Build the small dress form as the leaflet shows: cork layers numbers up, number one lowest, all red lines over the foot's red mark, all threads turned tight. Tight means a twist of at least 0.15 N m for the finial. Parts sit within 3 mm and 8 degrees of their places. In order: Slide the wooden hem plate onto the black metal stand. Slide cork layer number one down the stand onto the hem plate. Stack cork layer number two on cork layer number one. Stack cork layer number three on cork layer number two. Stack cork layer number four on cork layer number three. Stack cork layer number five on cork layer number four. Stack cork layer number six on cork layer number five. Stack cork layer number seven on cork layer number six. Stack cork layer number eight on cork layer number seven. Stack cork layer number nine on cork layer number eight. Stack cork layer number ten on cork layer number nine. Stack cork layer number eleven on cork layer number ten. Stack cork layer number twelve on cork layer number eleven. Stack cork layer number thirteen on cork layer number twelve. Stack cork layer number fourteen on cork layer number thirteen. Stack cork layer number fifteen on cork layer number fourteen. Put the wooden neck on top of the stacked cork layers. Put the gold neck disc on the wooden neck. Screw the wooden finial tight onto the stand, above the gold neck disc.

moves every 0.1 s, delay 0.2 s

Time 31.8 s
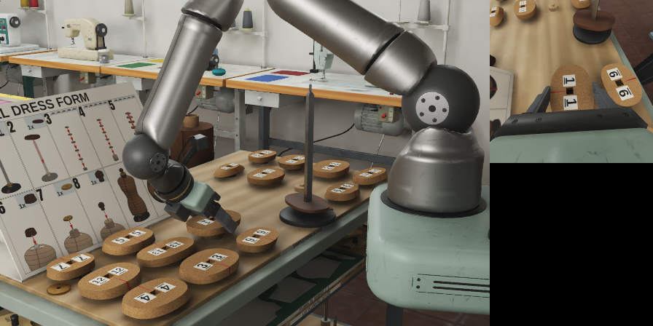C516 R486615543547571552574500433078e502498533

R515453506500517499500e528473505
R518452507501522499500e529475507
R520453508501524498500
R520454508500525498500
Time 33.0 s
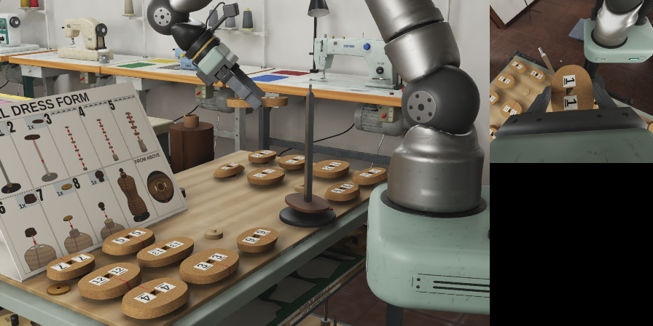C516 R508557553572569491488500401078e537469534

R527473514500527499500
R527482515500528500500
R527490515500529500500
R524500513501529501500e518498508
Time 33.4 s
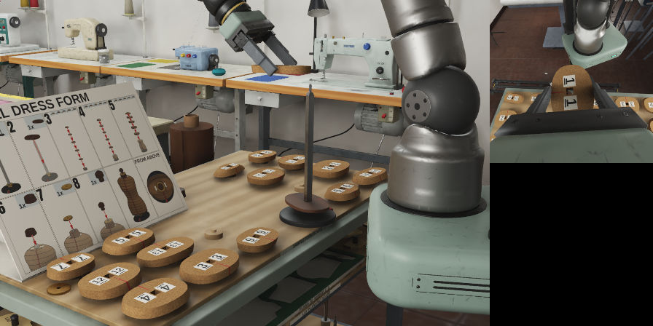C516 R519544559562569463449500414078e548465533

R519509510501528501500
R513514507501523501500
R507515505501518500500
R504511503501513500500
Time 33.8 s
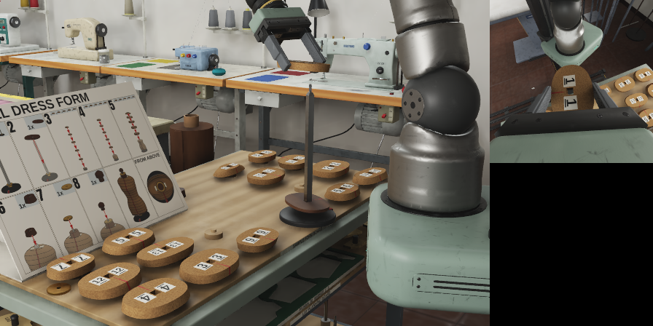C516 R529545564540570440417500444078e555463536

R503508501501508500500
R501504500
hold
hold
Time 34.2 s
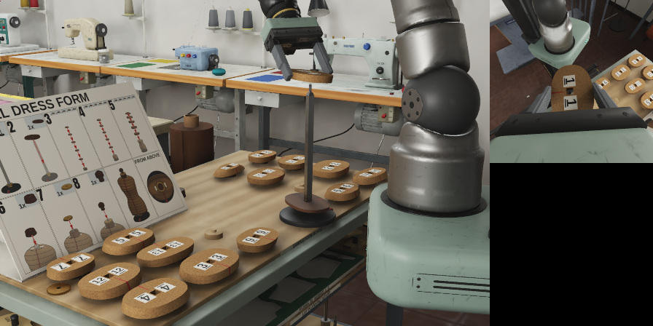C516 R531550565530570435409500459078e557464538

R500500500
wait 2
R501502499501500499500
R501504499502500497500
R502505499502500495500
R502506499503500494500
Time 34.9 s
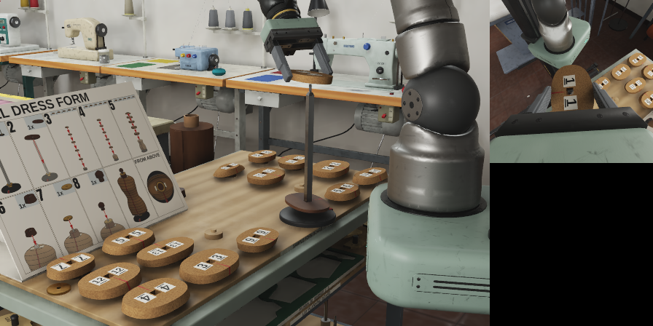C516 R531550565530571436409501459078e557464537

R501509498502500495500
R501512499
R500514500
R500515500
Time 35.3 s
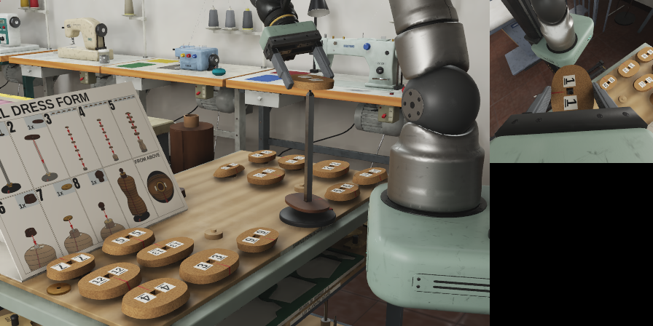C516 R531553564535571439409510459078e556464538

R500520500
R500525500
R500532500
R500539500
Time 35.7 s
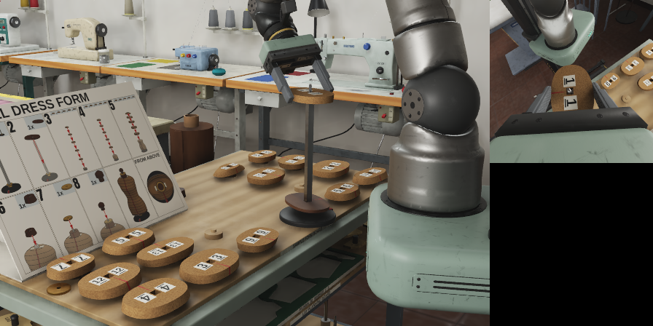C516 R531560564536570438409510459078e554466541

R500542500
R500542500
R499542500e492519523
R500543500
